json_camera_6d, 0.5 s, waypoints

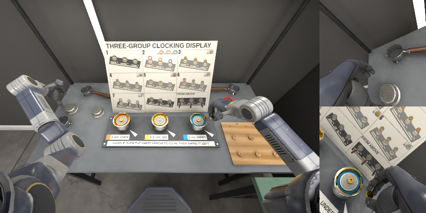R 262 48 658, 0 60 80, -25 -77 58, 10, tips 15 32 124, 24 58 125, 6 56 125, -10 43 56, -22 42 51. L -534 -40 739, 0 60 80, 34 75 -56, 75, tips 15 -2 124, 24 -92 125, 6 -92 125, -10 -40 66, -21 -40 59. Base. Head 0 53. Camera 658, 0 -60 -80
{"right": {"position": [0.262, 0.048, 0.658], "rotation": [-0.968, 0.202, -0.147, -0.250, -0.775, 0.581], "gripper": 0.010, "thumb": [0.015, 0.032, 0.124], "index": [0.024, 0.058, 0.125], "middle": [0.006, 0.056, 0.125], "ring": [-0.010, 0.043, 0.056], "little": [-0.022, 0.042, 0.051]}, "left": {"position": [-0.534, -0.040, 0.739], "rotation": [0.941, -0.273, 0.200, 0.338, 0.753, -0.564], "gripper": 0.075, "thumb": [0.015, -0.002, 0.124], "index": [0.024, -0.092, 0.125], "middle": [0.006, -0.092, 0.125], "ring": [-0.010, -0.040, 0.066], "little": [-0.021, -0.040, 0.059]}, "base": [0.000, 0.000, 0.000], "head": [0.000, 0.925]}

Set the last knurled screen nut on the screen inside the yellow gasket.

{"right": {"position": [0.074, 0.044, 0.662], "rotation": [-0.686, 0.582, -0.437, -0.728, -0.551, 0.409], "gripper": 0.000, "thumb": [0.016, 0.048, 0.119], "index": [0.022, 0.049, 0.122], "middle": [0.006, 0.049, 0.121], "ring": [-0.011, 0.043, 0.056], "little": [-0.021, 0.041, 0.052]}, "left": {"position": [-0.534, -0.040, 0.739], "rotation": [0.941, -0.272, 0.200, 0.338, 0.753, -0.564], "gripper": 0.075, "thumb": [0.015, -0.002, 0.124], "index": [0.024, -0.092, 0.125], "middle": [0.006, -0.092, 0.125], "ring": [-0.010, -0.040, 0.066], "little": [-0.021, -0.040, 0.060]}, "base": [0.000, 0.000, 0.000], "head": [0.000, 0.925]}
